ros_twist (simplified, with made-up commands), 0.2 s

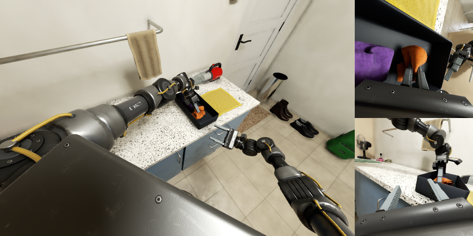R 539 -10 314, 0 100 9, 93 -3 38, 70. L 673 137 296, -15 -60 -78, -50 -63 59, 9. Base. Head 25 52. Camera 118 32 915, 56 26 -79, 42 -91 0

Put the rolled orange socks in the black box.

right_twist: {linear: {x: 0.000, y: 0.000, z: 0.000}, angular: {x: 0.00, y: 0.00, z: 0.00}}
right_gripper: {position: 0.070}
left_twist: {linear: {x: 0.006, y: 0.005, z: 0.000}, angular: {x: 0.04, y: -0.03, z: 0.00}}
left_gripper: {position: 0.002}
cmd_vel: {linear: {x: 0.000, y: 0.000}, angular: {z: 0.00}}
head: {pan: 0.00, tilt: 0.00}
